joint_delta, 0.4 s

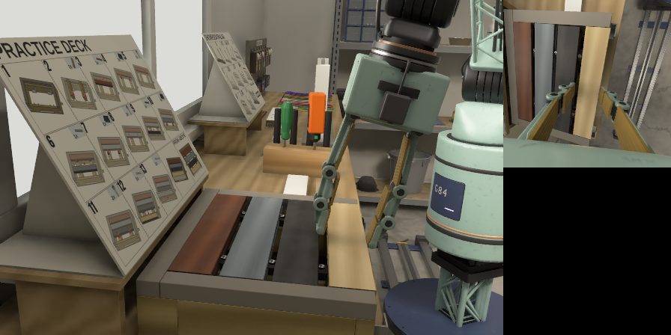R joints -36 44 84 -15 48 -15, 802 491 111, 18 -10 -98, -85 48 -21, 65. Torso joints 17. Base. Camera 1185 1057 388, -35 -89 -28, -93 36 3

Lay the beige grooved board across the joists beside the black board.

R502502496500502497499 B500500500
